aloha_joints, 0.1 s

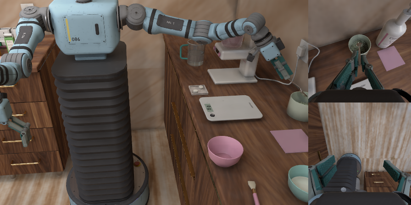R joints 70 0 46 0 -115 0, 552 -212 83, 0 0 -100, 0 -100 0, 120. L joints 35 73 64 34 -85 38, 345 755 169, 21 60 -78, 94 -33 0, 8. Torso joints 346. Camera 1243 185 640, -84 7 -53, 9 100 -1
[0.616, 1.281, 1.115, 0.587, -1.475, 0.670, 0.07, 1.214, 0.000, 0.795, 0.000, -2.009, 0.000, 1.00, 0.346]

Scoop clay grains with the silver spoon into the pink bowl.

[0.783, 1.175, 0.924, 0.456, -1.458, 0.544, 0.00, 1.216, 0.000, 0.791, 0.000, -2.008, 0.000, 1.00, 0.346]
